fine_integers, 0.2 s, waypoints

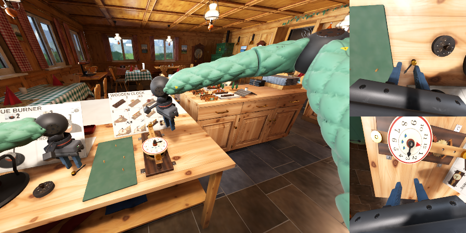R 672 -39 176, 12 -17 -98, 82 57 0, 33. L 574 397 60, 0 0 -100, 2 100 0, 32. Base. Camera 151 -6 495, 89 -10 -45, -10 -99 0
67190,-3864,17608,13746,26078,-1438,3293,57369,39724,6037,275,31411,-24,3217,0,0,0

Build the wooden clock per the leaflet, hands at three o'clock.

68487,-9204,17389,14011,26601,-1113,3293,57633,41470,4378,266,31381,31,3217,-8,8,2
